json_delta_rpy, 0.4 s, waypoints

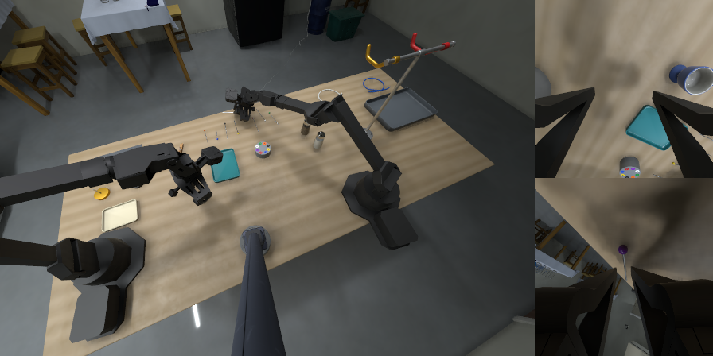R 637 -35 818, 48 56 -68, -87 25 -42, 16. L 174 140 922, -1 2 -100, 87 50 0, 66. Camera -98 -16 1449, 45 -12 -88, -25 -97 0

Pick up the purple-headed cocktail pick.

{"right": {"position": {"x": 1.5, "y": 0.6, "z": 0.0}, "rotation": {"roll": 0.5, "pitch": -0.6, "yaw": 0.1}}, "left": {"rotation": {"roll": -0.1, "pitch": 0.0, "yaw": 0.0}}}
